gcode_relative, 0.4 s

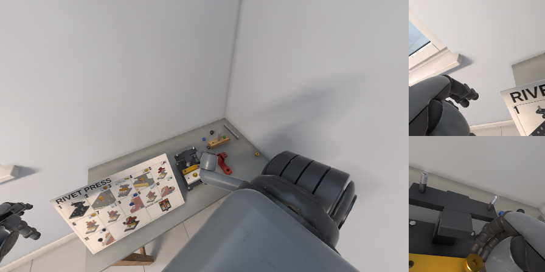R 445 -335 845, 13 13 -98, 76 -65 1, 25, tips 15 27 123, 26 70 124, 6 68 124, -13 41 63. L 556 266 1057, 1 -1 -100, -98 -18 0, 96, tips 17 13 122, 29 -106 123, 6 -107 125, -18 -107 121. Base. Head -44 47. Camera 106 -57 1547, 49 -48 -73, -70 -71 0

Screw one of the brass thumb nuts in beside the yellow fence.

T1 G91 G1 X-0.3 Y-0.4 Z-0.3 A-0.2 B0.0 C0.7 S15.3
T1 M100 (thumb) 0.6 11.6 -2.5
T1 M100 (index) -0.1 -2.6 -0.2
T1 M100 (middle) 0.0 -4.7 -1.2
T1 M100 (ring) 0.1 -0.1 -1.4
